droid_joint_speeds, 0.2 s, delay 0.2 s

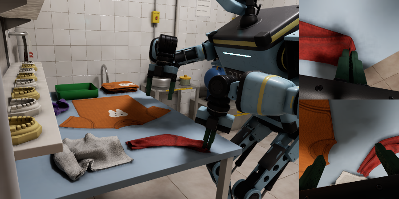R joints 103 20 -64 107 68 -102 36, 503 -33 888, 19 16 -97, -66 75 0, 90. L joints 100 57 -83 128 -109 81 -65, 420 216 775, 10 -10 -99, -70 70 -14, 3. Torso joints 336. Base. Camera 828 797 1129, -31 -91 -28, -95 32 3

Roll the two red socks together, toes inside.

[0.00, 0.00, 0.00, 0.01, 0.00, 0.00, 0.01, 0.18, 0.23, -0.35, 0.00, -0.29, 0.39, 0.56, 0.02, 1.00, 0.000, 0.000, 0.000, 0.00]
